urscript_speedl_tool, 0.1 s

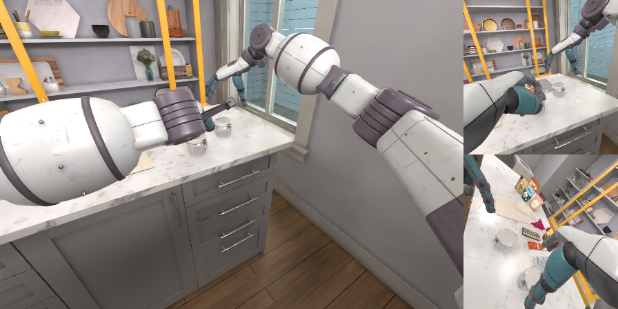R -20 229 804, -6 97 22, -99 -9 13, 119, tips 21 -14 152, 30 129 154, 6 130 155. L -68 267 557, 28 83 49, 45 33 -83, 0, tips 44 -96 117, 40 -136 150, 7 -50 80. Camera 1327, 0 51 86, 100 0 0

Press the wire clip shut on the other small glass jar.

halt
